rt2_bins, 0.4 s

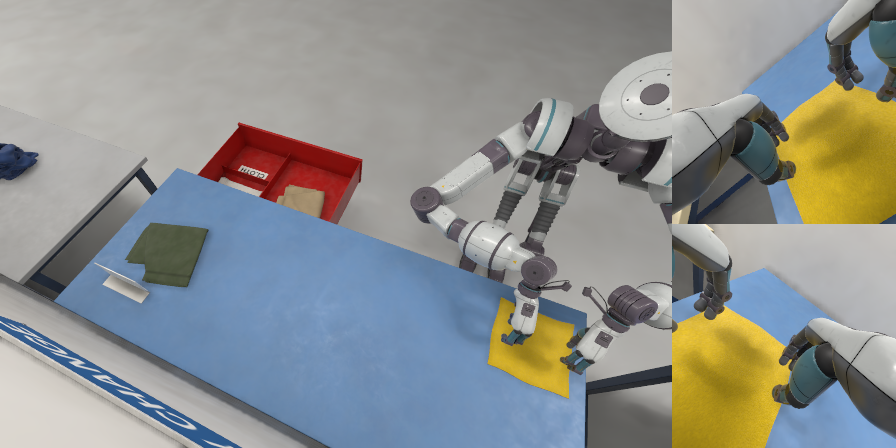R 749 -94 869, 2 0 -100, 100 2 2, 39, tips 21 28 153, 30 88 155, 6 88 155. L 753 92 869, 3 -1 -100, -98 18 -3, 39, tips 21 -28 153, 30 -88 155, 6 -88 155. Base. Camera 1254 -514 2011, -49 -22 -84, -39 92 -2

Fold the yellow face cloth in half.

0 127 129 102 128 128 127 169 128 128 128 128 128 128 128 128 128 127 130 101 128 128 129 168 128 128 128 128 128 128 128 127 128 128 128 128
